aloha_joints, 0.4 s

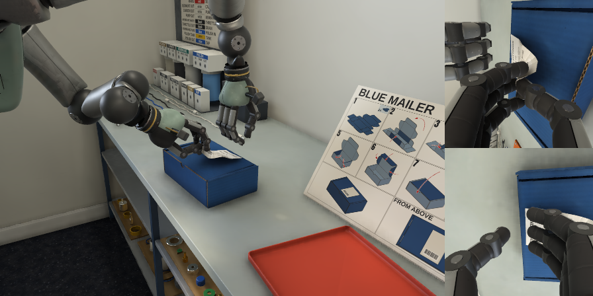R joints 104 10 -117 85 -65 10 -22, 587 -37 940, 10 1 -99, -99 -13 -10, 20, tips 0 -20 145, 23 18 146, 0 18 147, -23 18 147. L joints 30 10 -64 116 -63 -114 130, 479 -19 926, 82 11 -57, -56 -6 -82, 0, tips 0 5 144, 23 1 144, 0 -7 147, -23 3 144. Torso joints 757. Base. Camera 142 -783 1265, 43 82 -39, 89 -46 0
[0.525, 0.177, -1.125, 2.020, -1.102, -1.991, 2.270, 0.00, 0.000, 0.005, 0.144, 0.023, 0.001, 0.144, 0.000, -0.007, 0.147, -0.023, 0.003, 0.144, 1.820, 0.174, -2.035, 1.476, -1.140, 0.180, -0.389, 0.16, 0.000, -0.020, 0.145, 0.023, 0.018, 0.146, 0.000, 0.018, 0.147, -0.023, 0.018, 0.147, 0.757, 0.000, 0.000, 0.000]

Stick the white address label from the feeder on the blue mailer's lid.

[0.523, 0.178, -1.126, 2.020, -1.102, -1.989, 2.272, 0.00, 0.000, -0.001, 0.141, 0.023, 0.000, 0.144, 0.000, 0.007, 0.140, -0.023, 0.002, 0.144, 1.782, 0.124, -2.028, 1.463, -1.129, 0.148, -0.349, 0.16, 0.000, -0.020, 0.145, 0.023, 0.019, 0.146, 0.000, 0.017, 0.147, -0.023, 0.018, 0.146, 0.757, 0.000, 0.000, 0.000]
